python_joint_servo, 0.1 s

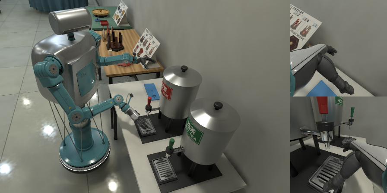R joints 27 6 -50 89 -32 -71 118, 555 -39 89, 55 37 -75, 64 -76 10, 96, tips 15 -23 117, 21 123 113, 4 117 119. L joints -15 23 23 126 -4 -44 111, 455 472 234, 92 -16 -35, -18 -98 0, 96, tips 15 22 118, 21 -116 118, 4 -117 119. Torso joints 336. Base. Camera 778 -921 1036, -19 76 -63, 95 30 8
right.servo_j([0.477, 0.097, -0.870, 1.546, -0.554, -1.235, 2.052])
right.gripper.move(0.096)
right.move_thumb(0.015, -0.023, 0.117)
right.move_index(0.021, 0.123, 0.113)
right.move_middle(0.004, 0.117, 0.119)
left.servo_j([-0.260, 0.401, 0.408, 2.202, -0.077, -0.775, 1.940])
left.gripper.move(0.096)
left.move_thumb(0.015, 0.022, 0.118)
left.move_index(0.021, -0.116, 0.118)
left.move_middle(0.004, -0.117, 0.119)
torso.move(0.336)
base.move(0.000, 0.000, 0.000)

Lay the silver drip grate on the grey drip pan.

right.servo_j([0.382, 0.195, -0.851, 1.792, -0.543, -1.326, 1.987])
right.move_thumb(0.016, -0.022, 0.117)
right.move_index(0.021, 0.119, 0.116)
right.move_middle(0.004, 0.118, 0.118)
left.move_thumb(0.016, 0.022, 0.118)
left.move_middle(0.004, -0.116, 0.119)
